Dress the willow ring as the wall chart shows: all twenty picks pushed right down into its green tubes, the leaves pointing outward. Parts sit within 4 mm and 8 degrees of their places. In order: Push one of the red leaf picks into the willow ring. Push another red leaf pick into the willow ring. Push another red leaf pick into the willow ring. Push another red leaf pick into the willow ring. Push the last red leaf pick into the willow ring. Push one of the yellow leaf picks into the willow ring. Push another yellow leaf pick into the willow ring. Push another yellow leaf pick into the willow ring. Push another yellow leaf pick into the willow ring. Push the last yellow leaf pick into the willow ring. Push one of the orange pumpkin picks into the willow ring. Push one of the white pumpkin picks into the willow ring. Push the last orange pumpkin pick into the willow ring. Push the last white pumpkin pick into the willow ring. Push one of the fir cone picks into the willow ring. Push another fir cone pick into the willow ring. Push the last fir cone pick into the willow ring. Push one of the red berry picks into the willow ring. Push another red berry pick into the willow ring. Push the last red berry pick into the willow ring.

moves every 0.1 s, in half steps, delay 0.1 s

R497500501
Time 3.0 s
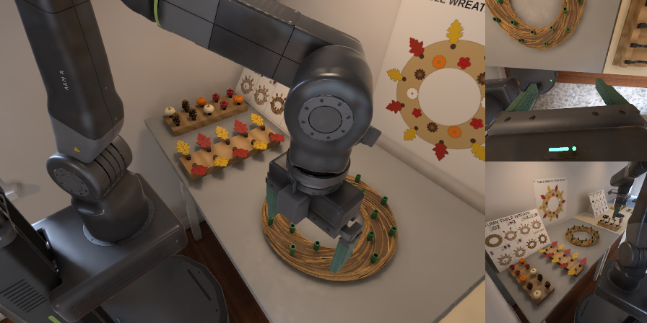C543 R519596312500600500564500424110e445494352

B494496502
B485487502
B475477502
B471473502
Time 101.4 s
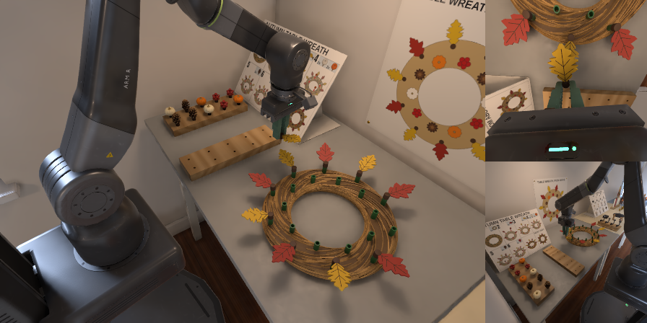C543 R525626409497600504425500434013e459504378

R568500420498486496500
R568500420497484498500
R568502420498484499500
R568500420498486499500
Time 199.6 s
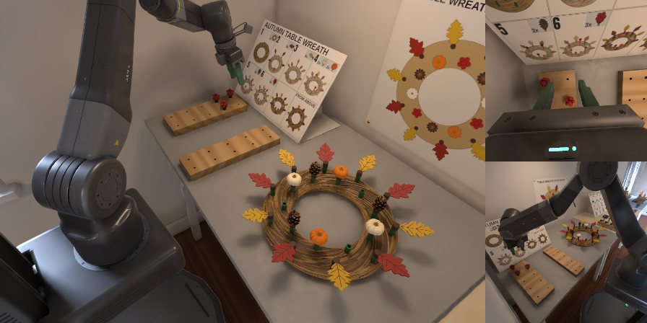C543 R488625499523596513552499414046e435524421

R470542545
R484536518
R495520504
R497508501
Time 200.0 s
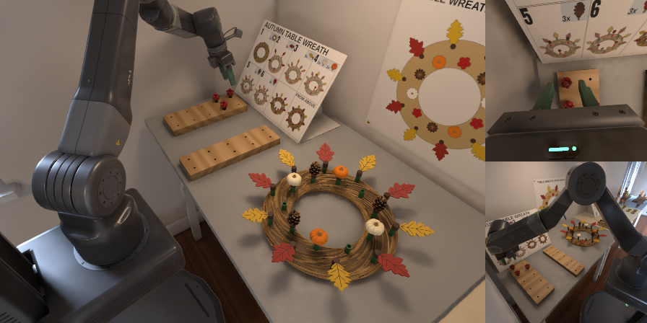C543 R483633508523596514552500414046e434530426

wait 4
R497502498
hold
hold
hold
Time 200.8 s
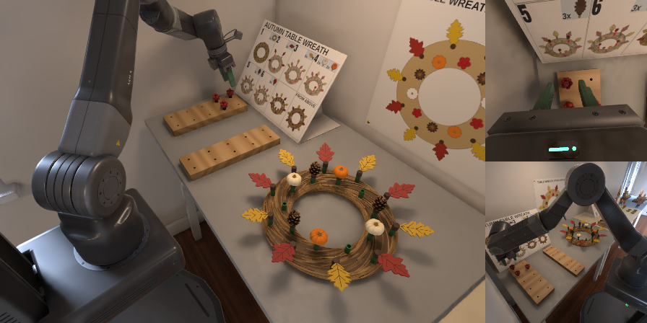C543 R483633507523596514552500414046e434530426

R497522501
R497540501
R497550501
R497544498
R497536498
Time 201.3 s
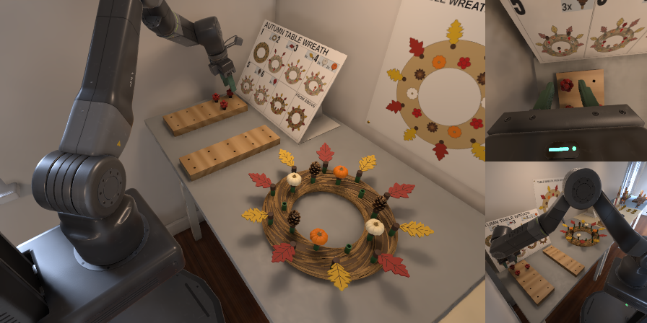C543 R483641508523596514552500414046e434534429

R497522501
R497512501
hold
hold
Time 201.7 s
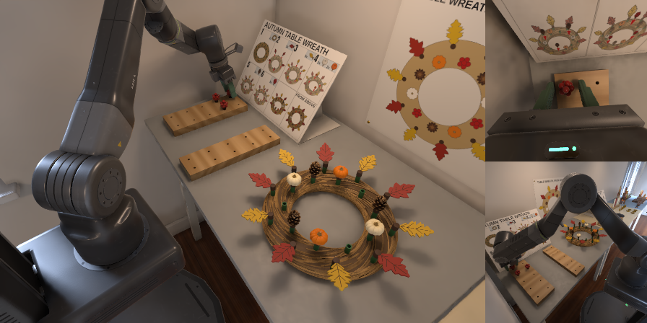C543 R483645508523596514552500414046e435535430

R496500500500500500460
R496500500500500500460
R497502501501500498460
hold
hold
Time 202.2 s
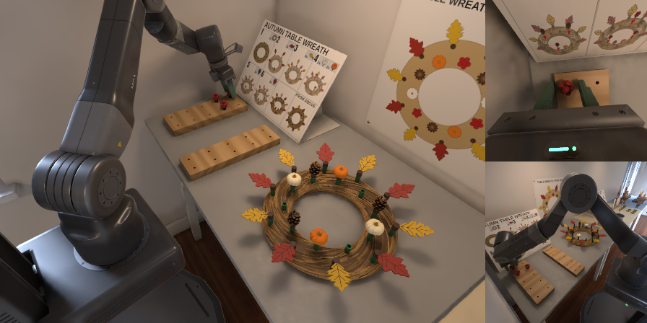C543 R483645508524596515552500414040e435535430

R497502498498500499471
hold
hold
hold
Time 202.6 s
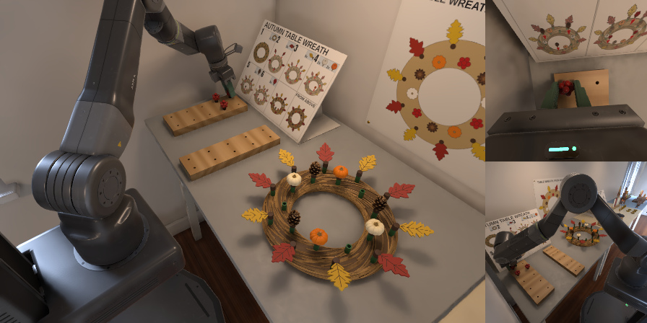C543 R483645507524596514552500414029e434535430

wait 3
R497490501
R497478501
R497464501
R497454498
R501438494
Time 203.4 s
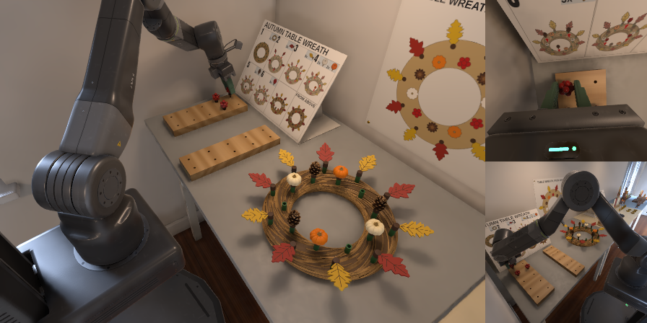C543 R483639508524596514552500414029e434531428

R508428484
R522422464
R534428444
R545450427
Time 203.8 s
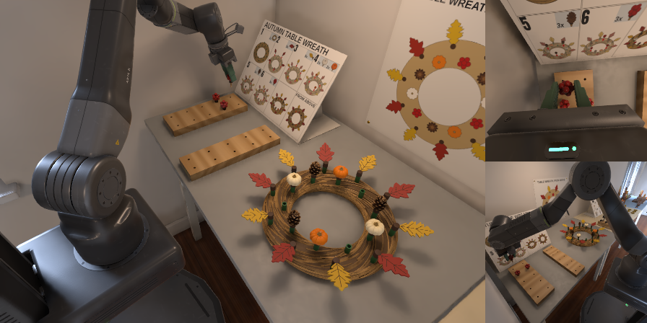C543 R488622500524596515552500414029e435521418

R552478415
R557494411
R557500411
R557500411500500500500
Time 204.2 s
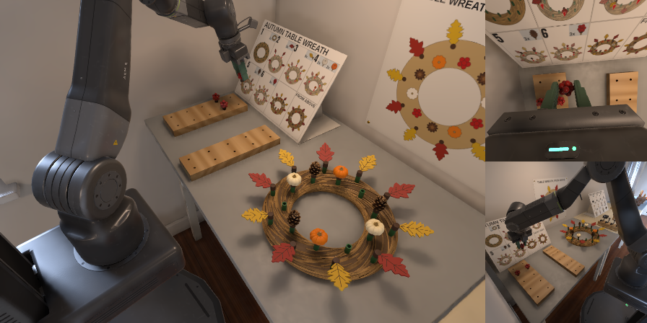C543 R499618484524596515552500414029e440513407

R558500409
R559502407
R556502408
R555500410
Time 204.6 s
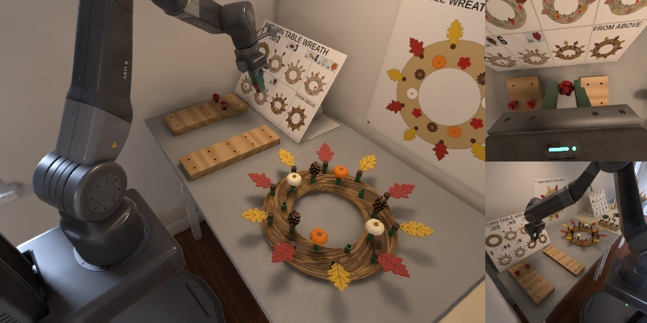C543 R513618464523596515552501415029e446508396

R555500410
R558502409
R558502409
R558500409
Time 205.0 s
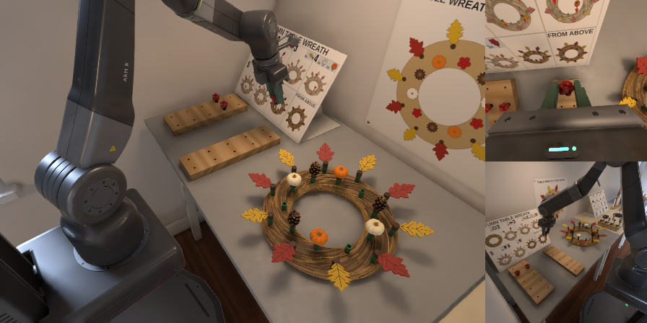C543 R526619445523596515552501415029e451505387

R557500411
R557502411
R557502411
R558500409
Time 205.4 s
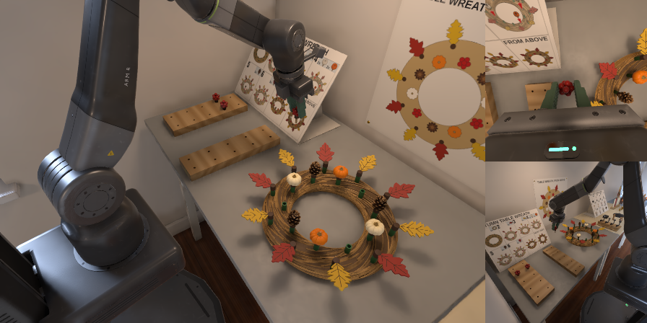C543 R539619425523596515552501415029e457505380

R558500409
R556500408
R557500411
R557500411
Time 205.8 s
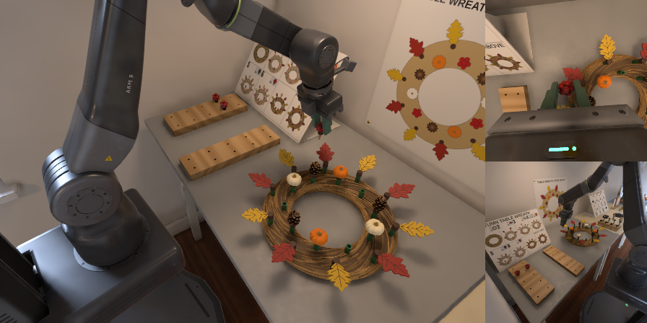C543 R552618405524596515552501415029e464505372

R557502411
R555508410
R555518414
R547540428
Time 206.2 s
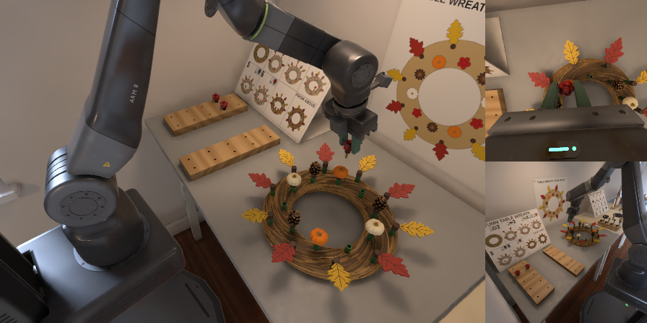C543 R565620386523596515552501415029e473509365

R533558445
R516556470
R505540489
R498520499
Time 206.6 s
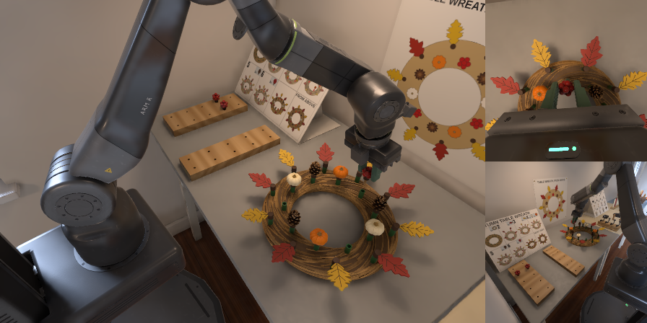C543 R572631376524596515552500415029e482514364

hold
hold
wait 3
R496498502
hold
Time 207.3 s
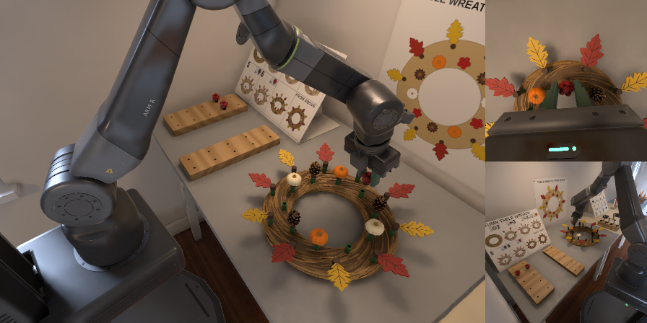C543 R572632376524596515552500414029e482514364

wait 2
R496502500
R496506500
R496510500
R495510501
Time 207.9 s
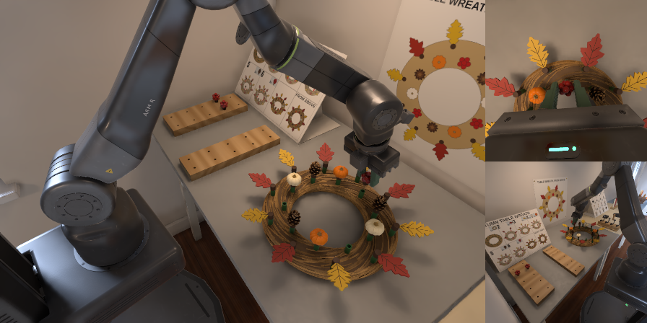C543 R572633376524596515552500415029e482515364

R495510501
R497510501
R497510501
R497510501
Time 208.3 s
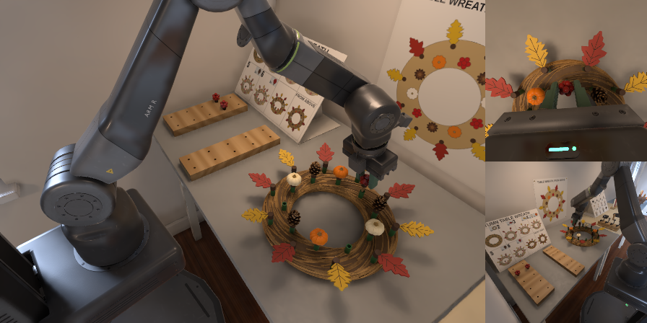C543 R572635376524596515552500414029e483516364

R496510500
R496510500
R496510500
R496512500
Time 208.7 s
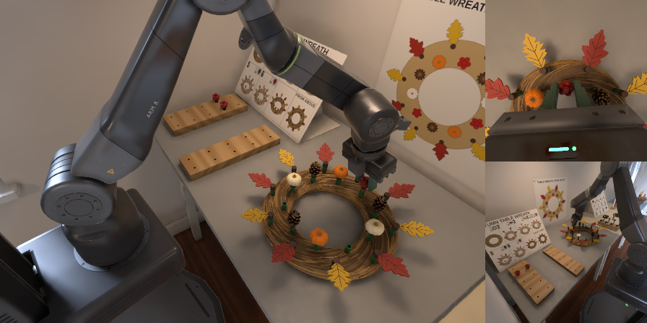C543 R572637376524596515552500414029e484516364

R496510500
R496510500
R496508500499500502515
hold
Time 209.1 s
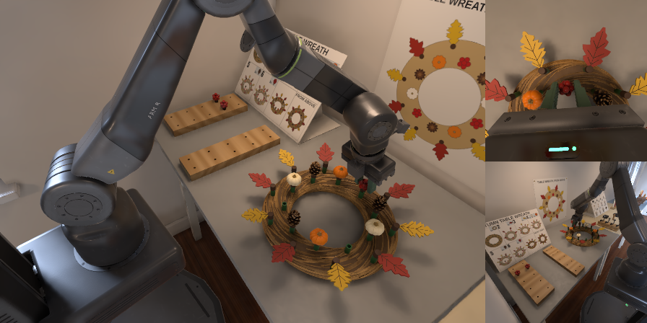C543 R572639376524596515552500414029e485517365

R496502500
hold
hold
hold
R497492501
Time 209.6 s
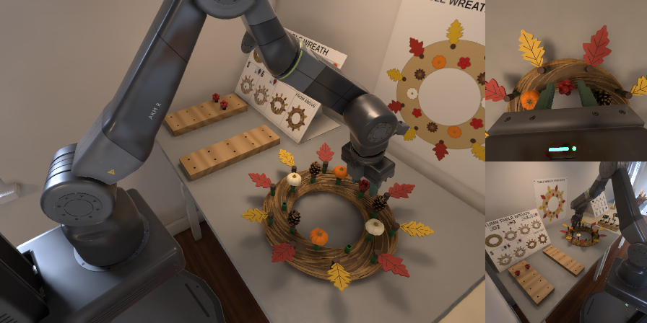C543 R572639376523596514552500414044e486518365

R497482501
R497470501
R495460504
R482450517
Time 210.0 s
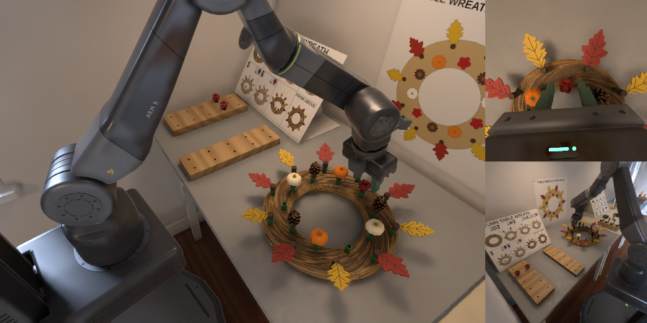C543 R572632376523596514552500414044e483515364

R467446534499500502500
R448458558498500503500
R436476574497500505500
R428490583497500505500
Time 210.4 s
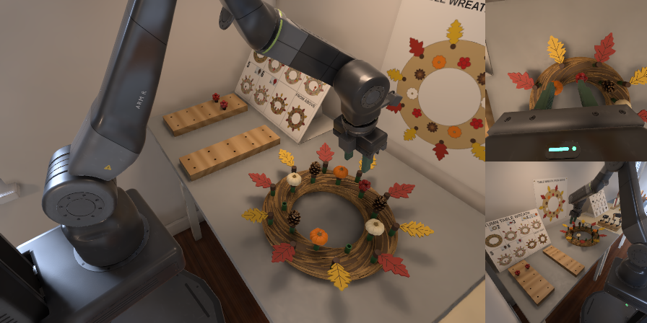C543 R563625387521597513552500415044e473509368

R426498583497500505500
R426500583497500505500
R426500583497500505500
R426502583497500505500
